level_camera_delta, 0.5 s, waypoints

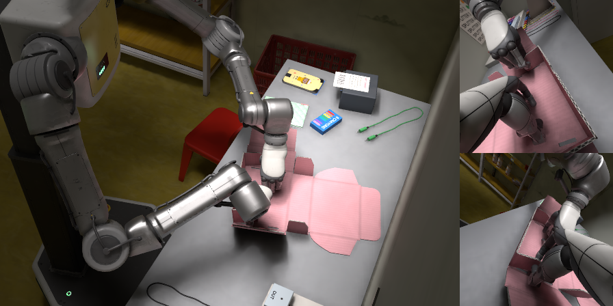R 102 1267 905, 1 100 -1, 30 0 95, 0, tips 18 42 122, 20 57 123, 7 48 68, -11 47 60. L 146 1292 1039, 1 99 16, 2 -16 99, 17, tips 16 -28 122, 17 -75 123, 7 -47 80, -11 -44 71. Base. Camera 2152, 2 74 67, 100 -3 0

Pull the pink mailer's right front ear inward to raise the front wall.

R504508500499500502500t501509496i500494497m500500500r500499500 L498511502502501501507t500500500i498487506m500500500r500500500 B500499500
